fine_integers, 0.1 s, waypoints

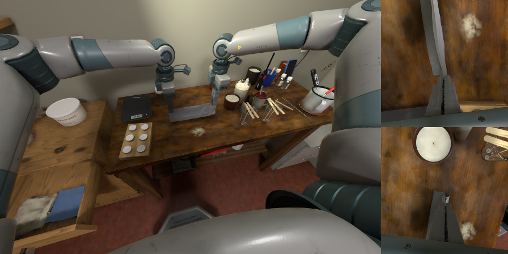R 606 -269 246, 0 0 -100, -100 0 0, 2. L 605 -43 246, 0 0 -100, -100 0 0, 2. Base. Head -14 50. Camera 131 -21 676, 61 -16 -77, -25 -97 0
60564,-26946,24592,-22229,22187,-37,222,60542,-4284,24594,-22187,22163,-2,220,0,0,0,-2509,8783

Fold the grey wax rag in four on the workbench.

58796,-26961,23337,-22241,22188,20,0,58757,-4338,23333,-22128,22269,30,0,6,-10,1,-2514,8766
